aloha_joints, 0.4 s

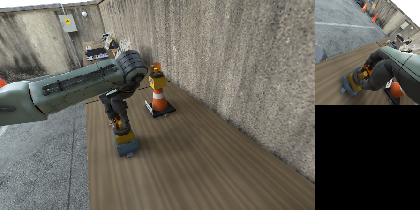R joints -13 43 54 36 -107 -102, 627 240 145, 0 0 -100, -54 84 0, 46, tips 19 20 149, 31 85 150, 9 85 150, -13 49 74. Torso joints 793. Base. Camera 699 -262 503, 14 83 -53, 97 -22 -9
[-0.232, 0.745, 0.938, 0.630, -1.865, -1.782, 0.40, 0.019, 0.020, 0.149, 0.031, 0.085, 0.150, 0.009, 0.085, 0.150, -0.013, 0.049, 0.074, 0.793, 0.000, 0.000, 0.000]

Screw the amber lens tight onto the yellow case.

[-0.206, 0.526, 1.331, 0.628, -1.660, -1.215, 0.27, 0.021, 0.035, 0.147, 0.030, 0.075, 0.148, 0.008, 0.077, 0.148, -0.013, 0.050, 0.069, 0.793, 0.000, 0.000, 0.000]
